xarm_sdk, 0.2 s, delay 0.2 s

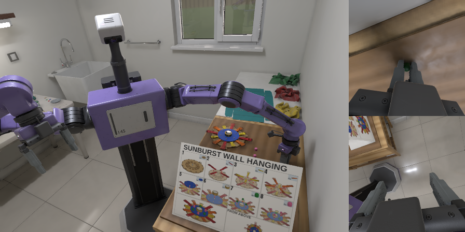R 396 -245 405, 24 20 -95, 64 -77 0, 94. L 400 657 29, 0 0 -100, 26 -97 0, 15. Base. Camera 943 -30 791, -82 23 -52, 32 94 -9
right.set_servo_cartesian([395.7, -244.8, 405.4, 180.0, -18.0, 39.9])
right.set_gripper_position(850)
left.set_servo_cartesian([399.6, 656.6, 29.3, -179.9, 0.2, 15.1])
left.set_gripper_position(134)
base.move(0.0, 0.0, 0.0)

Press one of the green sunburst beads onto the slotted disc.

right.set_servo_cartesian([395.8, -244.8, 405.4, 180.0, -18.0, 39.9])
left.set_servo_cartesian([386.3, 652.4, 67.9, -179.9, 0.2, 17.6])
left.set_gripper_position(0)
